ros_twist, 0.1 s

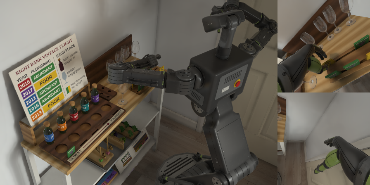R 365 -332 330, 0 0 -100, 96 -27 0, 96, tips 15 -12 123, 21 106 124, 4 106 125, -13 107 122, -28 104 102. L 466 184 77, 6 3 -100, -96 -27 -7, 22, tips 15 -29 124, 24 -65 125, 6 -65 125, -10 -40 66, -22 -39 59. Base. Camera -748 1101 1256, 60 -47 -65, -59 -81 4

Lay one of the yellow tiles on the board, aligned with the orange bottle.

right_twist: {linear: {x: 0.000, y: 0.000, z: 0.000}, angular: {x: 0.00, y: 0.00, z: 0.00}}
right_gripper: {position: 0.096}
right_thumb: {thumb_x: 0.000, thumb_y: 0.000, thumb_z: 0.000}
right_index: {index_x: 0.000, index_y: 0.000, index_z: 0.000}
right_middle: {middle_x: 0.000, middle_y: 0.000, middle_z: 0.000}
right_ring: {ring_x: 0.000, ring_y: 0.000, ring_z: 0.000}
right_little: {little_x: 0.000, little_y: 0.000, little_z: 0.000}
left_twist: {linear: {x: -0.001, y: -0.001, z: -0.061}, angular: {x: 0.00, y: 0.00, z: 0.00}}
left_gripper: {position: 0.020}
left_thumb: {thumb_x: -0.001, thumb_y: -0.021, thumb_z: 0.000}
left_index: {index_x: 0.000, index_y: 0.025, index_z: 0.000}
left_middle: {middle_x: 0.000, middle_y: 0.025, middle_z: 0.000}
left_ring: {ring_x: 0.000, ring_y: 0.000, ring_z: 0.000}
left_little: {little_x: 0.000, little_y: 0.000, little_z: 0.000}
cmd_vel: {linear: {x: 0.000, y: 0.000}, angular: {z: 0.00}}
